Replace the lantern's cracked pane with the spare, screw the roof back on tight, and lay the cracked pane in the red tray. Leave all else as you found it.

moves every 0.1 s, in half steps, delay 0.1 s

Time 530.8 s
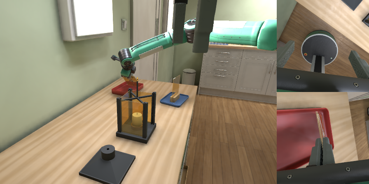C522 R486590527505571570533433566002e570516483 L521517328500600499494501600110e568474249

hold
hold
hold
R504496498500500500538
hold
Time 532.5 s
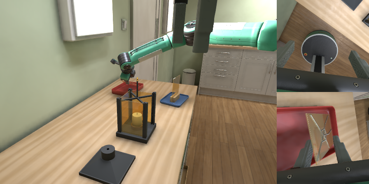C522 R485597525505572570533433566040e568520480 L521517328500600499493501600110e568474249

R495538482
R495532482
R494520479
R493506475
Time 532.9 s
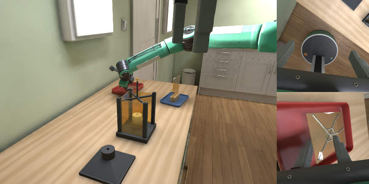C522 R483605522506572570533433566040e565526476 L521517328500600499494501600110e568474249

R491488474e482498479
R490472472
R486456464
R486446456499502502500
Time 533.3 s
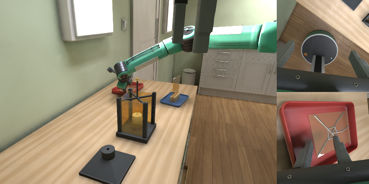C522 R481605517505571570533433566040e562525474 L521517328500600499493501600110e568474249

R506442457499514507500
R541448462497530516500
R570458471494542522500
R582464476493546523500e541470547
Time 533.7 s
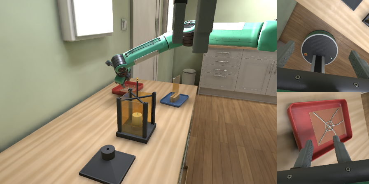C522 R482594508508573568543436563040e564518476 L520517328500600499494501600110e568474249

R584468477493548523500e546474545
R582468476493548523500e548480545
R582470476493548523500e551488545
R581470478493550523500e555490543
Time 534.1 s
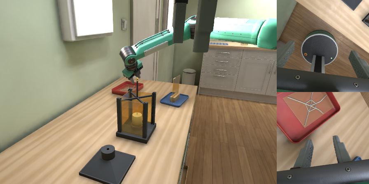C522 R499587504517578560572448547040e575512487 L521517328500600499494501600110e568474249

R581470478493550523500e559490541
R582468476492548522500
R582468476492548522500
R579468476493548523500
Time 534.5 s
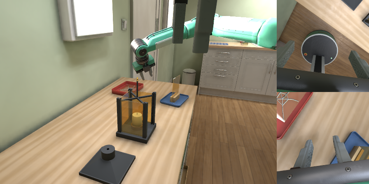C522 R515581499522584549591464520040e589510497 L521517328500600499493501600110e568474249

R579470476494548522500
R579468476494548522500
R578468475493548523500
R578470475493548523500
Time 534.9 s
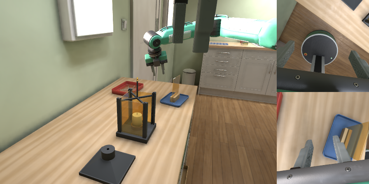C522 R531575494522590537598481489040e606512506 L521517328500600499493501600110e568474249

R575470478493548523500
R572470478493546520500
R560474480493538517500
R544482486495526512500
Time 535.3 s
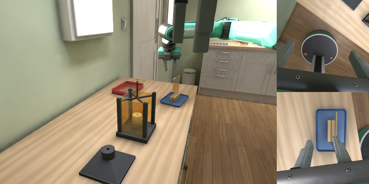C522 R546569489517595526590496458040e623516511 L521517328500600499493501600110e568474249

R526490491498516506500
hold
R503496497
R501496498500500500500
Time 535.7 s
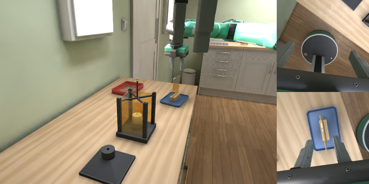C522 R552567488515596522584500446040e630518512 L521517328500600499493501600110e568474249

hold
R503506497502500501480
R503518497
R501532496499500502500
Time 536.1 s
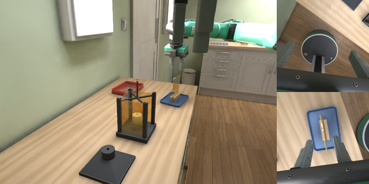C522 R552567488514596522584500446039e630518512 L521517328500600499494501600110e568474249

R501544496
R503546497499498502500
R503540497
R503532497
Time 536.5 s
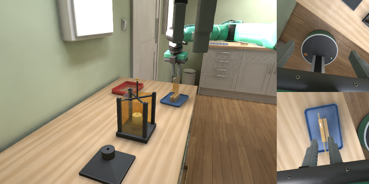C522 R552576487514597521584500446020e630519512 L521517328500600499493501600110e568474249

R503528497
R501518498
hold
hold
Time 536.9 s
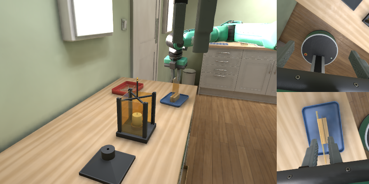C522 R552582487513597521585500447020e630519512 L521517328500600499494501600110e568474249

hold
R504498498502500501480
hold
R501498498
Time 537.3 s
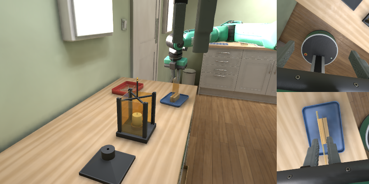C522 R552582487513597522585501447005e630519512 L521517328500600499494501600110e568474249

hold
hold
hold
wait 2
R503486497
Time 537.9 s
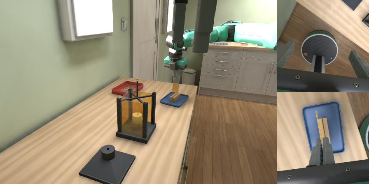C522 R552582487513597522584501446002e630519512 L521517328500600499493501600110e568474249

R503468497
R503446497
R503430497
R493424481
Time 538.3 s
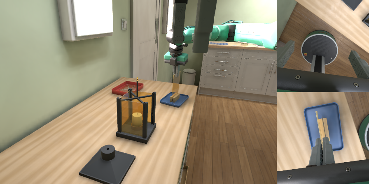C522 R552575487513597522585501447002e631519512 L521517328500600499494501600110e568474249

R480428450498498499500
R465436424497496500500e430466489 Le496502505
R459444411499494502500e418458481
R457448406499492502500e415454476
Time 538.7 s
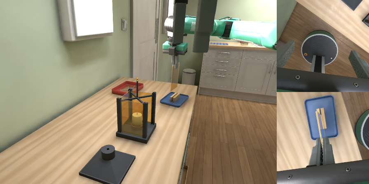C522 R547561476512597521586500448002e623515510 L521517328500600499493501600110e568474249

R458452405499492502500
R458452405499494502500
R460452406499494502500
R458452408497494500500
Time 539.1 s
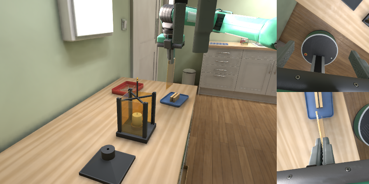C522 R537551456511597521588501453002e605506505 L521517328500600499494501600110e568474249

R457452406497494500500e419456450
R458452405499494502500e421454444
R458452405497494503500e425456440
R458456405497494503500e428464437
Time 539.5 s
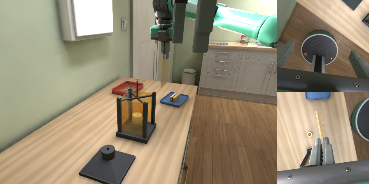C522 R528541437510597520590500457002e589497495 L521517328500600499494501600110e568474249

R457458404499494502500e429464430
R457464401499492502500e430466422
R457466401499492502500e435466419
R460478406499494502500e447460421
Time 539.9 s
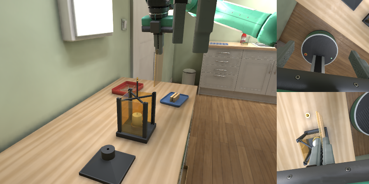C522 R518534417508598519592500461002e574489480 L521517328500600499494501600110e568474249

R465496419499496502500e454466425
R476514442499496502500
R491528474499498502500
R500528494
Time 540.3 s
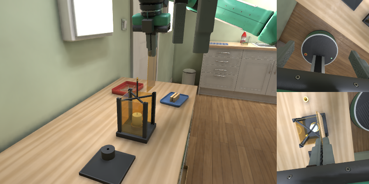C522 R511534402507598519593500464002e565483466 L521517328500600500494501600110e568474249

R502514504
hold
hold
hold
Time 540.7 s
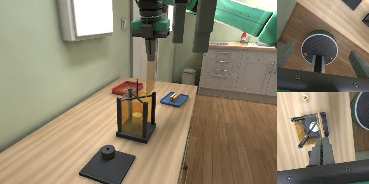C522 R511537402507598518593501464002e564485466 L521517328500600499494501600110e568474249

hold
hold
R503500500
hold
hold
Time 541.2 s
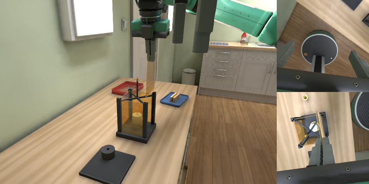C522 R511537402507598519593501464002e564485466 L521517328500600499493501600110e568474249

hold
R504500498
R504504498
R504508498
R504508498
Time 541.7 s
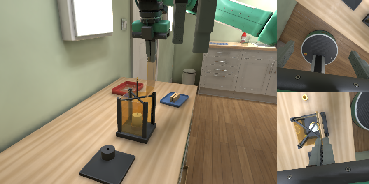C522 R511538402507598519593501464002e564485467 L521517328500600499494501600110e568474249

R503508500
R503506500
R503506500
R504504501
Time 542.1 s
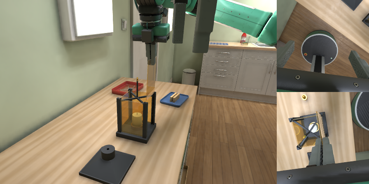C522 R511541402507598519593500464002e563486467 L521517328500600499494501600110e568474249

R505500504
R505498504
R504500501
R503504500
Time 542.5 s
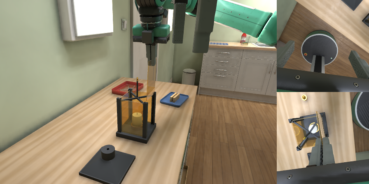C522 R512541403506598518593501464002e564487468 L521517328500600499494501600110e568474249

R501506498
R501508498503500500500
R501508496504500498500
R502506494504500498500
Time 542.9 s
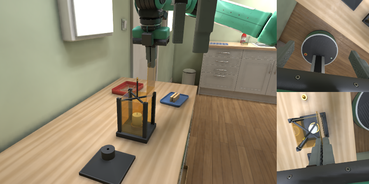C522 R511543403506598519593501464002e564487468 L521517328500600499493501600110e568474249

R503502497
R503500497501500498500
R503498500
hold
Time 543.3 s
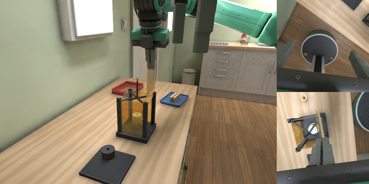C522 R511544402507598520593500464002e562488466 L521517328500600499494501600110e568474249

hold
R504498498
R501510496504500498500e492498488
R501522493505500497500e487502481
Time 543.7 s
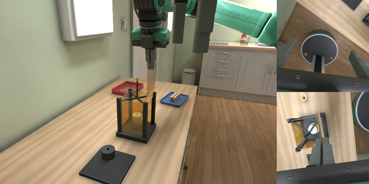C522 R511544402507598520593501464002e562488466 L521517328500600499494501600110e568474249

R501532493505500497500e485510481
R500538494505500497500e483520486
R501550496e484524488
R503562497e487528494
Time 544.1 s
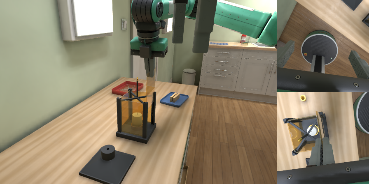C522 R511552401509597524593500464002e560489464 L521517328500600499494501600110e568474249

R503566500e490532499
R503566500e489536498
R504566498e488532495
R504562498e488528492
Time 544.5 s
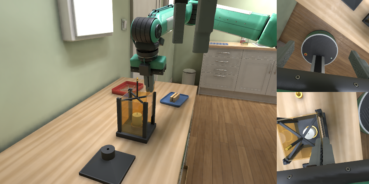C522 R511567401509597524593500464002e558495463 L521517328500600499494501600110e568474249

R504548498e491526495
R504532498e492518493
R504522498
R504514498
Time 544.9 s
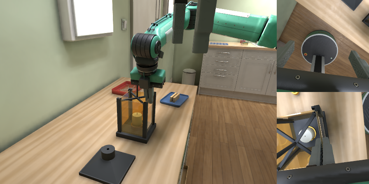C522 R511577401509597524593500464002e556500463 L521517328500600499493501600110e568474249

R504506498
hold
hold
R504502498498500499515
R504500498
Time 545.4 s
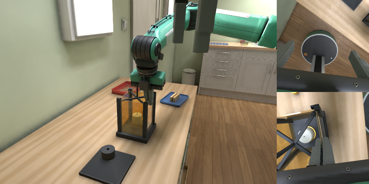C522 R511578401509597524593500464002e556501462 L521517328500600499494501600110e568474249

hold
R501490498
R503474500
R501456498
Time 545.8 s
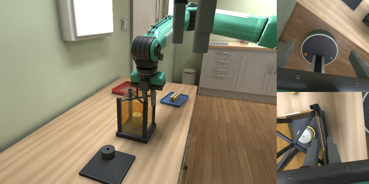C522 R511578401510597524593499464017e556501462 L521517328500600499493501600110e568474249

R494440489499500502500
R483436474497498503500
R461466447492496503500e476490452
R441502422488494505500e463510433
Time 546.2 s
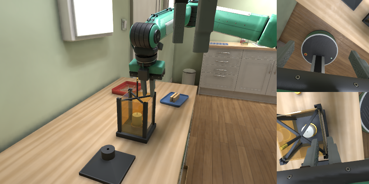C522 R509567399509597523593500464017e556497461 L521517328500600499494501600110e568474249

R430526410485494505500e458526423
R430532410485492505500e459534419
R433536412485492505500e463538417
R436538415486494507500
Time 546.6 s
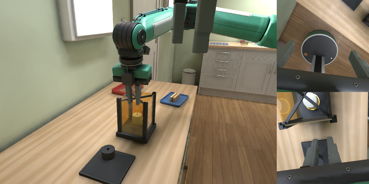C522 R495570382505599513595499469017e549500447 L520517328500600499493501600110e568474249

R438540419486494507500
R444540424486494507500
R457532443488496505500
R470520461492496503500
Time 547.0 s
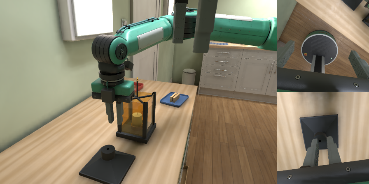C522 R481578365502600504596499473017e543509431 L521517328500600499494501600110e568474249

R486508483
hold
hold
hold
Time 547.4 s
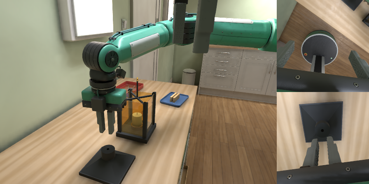C522 R477581359501600500597499475017e542512425 L521517328500600500494501600110e568474249

R503500500
hold
hold
hold
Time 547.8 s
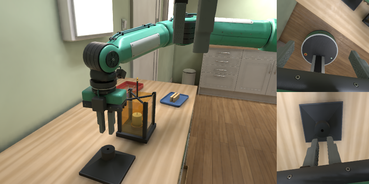C522 R477581359501600500597500475017e542513425 L521517328500600500493500600110e568474249

hold
R502498501499500502540
R502498501499500502540
R504498501500500500534
hold
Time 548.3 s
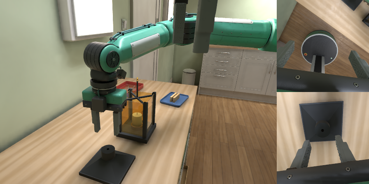C522 R477581359500600499597500475059e542513426 L521517328500600500494501600110e568474249

R503498500
hold
R502510501
R502528501e499516492
R502546501e499522489
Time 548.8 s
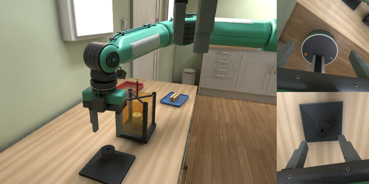C522 R477582359500600500597500475062e542513426 L521517328500600500494500600110e568474249

R500556500
R503560500500500503500
R503554500
R503544503
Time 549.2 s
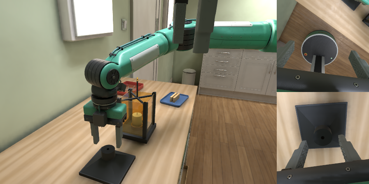C522 R477594359500600500597500475062e542518424 L521517328500600499494501600110e568474249

R503538500
R502526501
hold
hold
